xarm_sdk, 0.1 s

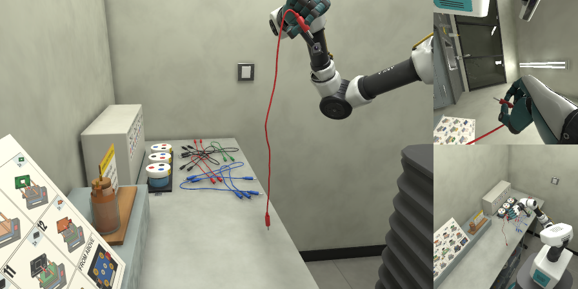R 390 -86 533, 42 83 -36, -55 55 63, 0, tips 18 34 106, 19 54 108, 6 45 62, -11 44 55, -23 42 50. Base. Camera 549 543 512, 0 -95 -33, -100 0 0
arm.set_servo_cartesian([390.5, -85.6, 532.9, 119.6, 43.7, 174.7])
arm.set_gripper_position(4)
arm.move_thumb(18.3, 34.3, 106.2)
arm.move_index(18.8, 54.3, 107.9)
arm.move_middle(6.3, 45.2, 62.3)
arm.move_ring(-10.6, 43.6, 55.0)
arm.move_little(-22.5, 42.4, 50.4)
base.move(0.0, 0.0, 0.0)

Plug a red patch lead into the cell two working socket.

arm.set_servo_cartesian([390.5, -88.5, 532.7, 119.5, 43.6, 174.7])
arm.set_gripper_position(0)
arm.move_thumb(18.4, 44.2, 101.2)
arm.move_index(21.8, 41.7, 99.1)
arm.move_middle(6.3, 45.3, 62.4)
arm.move_ring(-10.8, 43.7, 54.7)
arm.move_little(-22.1, 42.4, 50.7)
base.move(2.2, -35.7, 2.9)
